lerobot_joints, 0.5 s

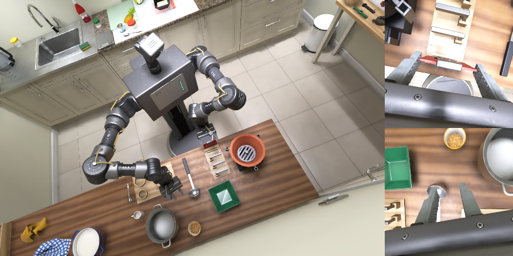R joints 113 39 -123 113 -60 -15 -16, 578 -299 239, 42 -4 -91, -7 -100 1, 36. L joints 102 -6 -120 131 -70 -32 29, 405 35 158, 41 -12 -90, -27 -96 0, 89. Torso joints 797. Base. Camera 833 -136 1348, -43 11 -89, 56 81 -18
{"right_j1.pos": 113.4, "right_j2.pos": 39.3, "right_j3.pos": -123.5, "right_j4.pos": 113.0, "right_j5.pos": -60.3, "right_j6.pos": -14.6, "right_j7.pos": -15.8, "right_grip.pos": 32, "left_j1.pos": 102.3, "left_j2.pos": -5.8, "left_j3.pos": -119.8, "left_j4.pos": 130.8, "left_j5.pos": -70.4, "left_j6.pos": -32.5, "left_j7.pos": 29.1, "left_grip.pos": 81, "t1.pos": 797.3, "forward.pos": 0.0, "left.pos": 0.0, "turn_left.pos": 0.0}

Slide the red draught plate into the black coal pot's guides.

{"right_j1.pos": 113.3, "right_j2.pos": 39.5, "right_j3.pos": -123.5, "right_j4.pos": 113.2, "right_j5.pos": -60.2, "right_j6.pos": -14.8, "right_j7.pos": -15.9, "right_grip.pos": 32, "left_j1.pos": 101.7, "left_j2.pos": 20.2, "left_j3.pos": -122.3, "left_j4.pos": 134.9, "left_j5.pos": -63.2, "left_j6.pos": -33.9, "left_j7.pos": 3.3, "left_grip.pos": 72, "t1.pos": 798.4, "forward.pos": 0.0, "left.pos": 0.0, "turn_left.pos": 0.0}
